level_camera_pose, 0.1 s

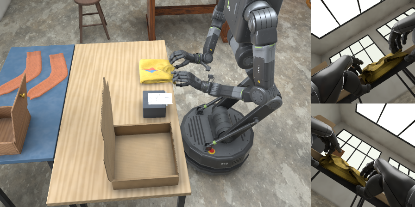R 102 1089 1347, -88 38 -29, -36 -93 -12, 30, tips 15 22 124, 21 67 125, 4 68 125, -12 67 121, -28 67 109. L 113 1090 1206, -91 38 15, 37 93 -6, 55, tips 15 -16 125, 21 -102 125, 4 -71 126, -13 -69 121, -28 -90 109. Base. Camera 1088, 0 73 69, 100 0 0
R525772587412538471464407488030t500500500i500500500m500500500r500500500l500500500 L528772551409538515537593494055t500500500i500500500m500500500r500500500l500500500 B500500500

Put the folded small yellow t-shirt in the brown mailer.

R525771587412538471464407488022t500505500i500496500m500495500r500496500l500495500 L528772551409538515537593494050t500497500i500499500m500505500r500505500
